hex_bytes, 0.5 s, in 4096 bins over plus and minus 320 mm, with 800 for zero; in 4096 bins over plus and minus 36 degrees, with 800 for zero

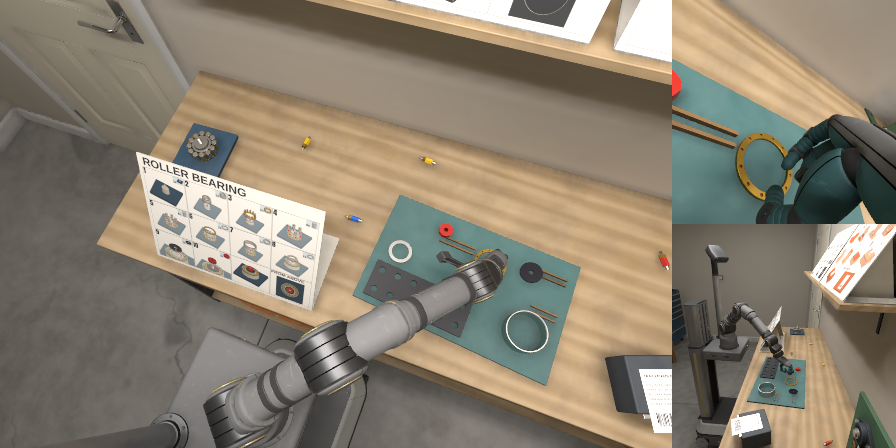R 289 942 250, 0 100 0, 81 0 59, 10, tips 14 24 91, 15 56 92, 5 36 62. Base. Camera 1871, -5 93 36, 100 5 0

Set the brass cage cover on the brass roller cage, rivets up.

80280C887800800800E02800800800800800800800800800800800800
